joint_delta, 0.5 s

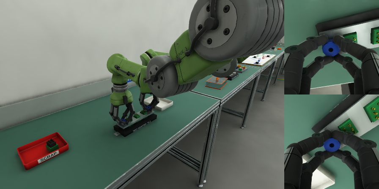R joints -13 12 14 67 143 114 104, 522 -91 59, 0 1 -100, 61 79 1, 0, tips 19 -7 145, 18 8 145, -18 7 145, -18 -4 144. L joints -14 5 33 52 145 109 -126, 521 84 60, 0 -1 -100, -27 -96 1, 8, tips 20 10 146, 18 -14 147, -18 -3 143, -18 12 146. Torso joints 842. Base. Camera 13 479 459, 64 -66 -39, -72 -70 0

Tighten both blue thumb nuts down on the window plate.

R503472544537456579455526t498486502i500512502m500511502r500483502 L502474550523463565467516t499509501i500495499m500483504r500507500 B500500500
